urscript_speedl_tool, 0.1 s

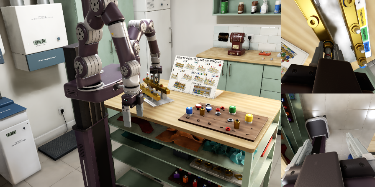R -58 490 946, 0 100 0, -48 0 -88, 94. L 89 641 1860, 0 100 0, -99 0 14, 26. Base. Camera 759, -2 37 93, 100 6 0

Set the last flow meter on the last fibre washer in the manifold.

speedl(in_tool([0.000, 0.000, 0.000, 0.00, 0.00, 0.00]), a=5) # right
rq_move(0) # right
speedl(in_tool([0.000, 0.000, 0.000, 0.00, 0.00, 0.00]), a=5) # left
rq_move(158) # left
set_base([0.000, 0.000, 0.00])
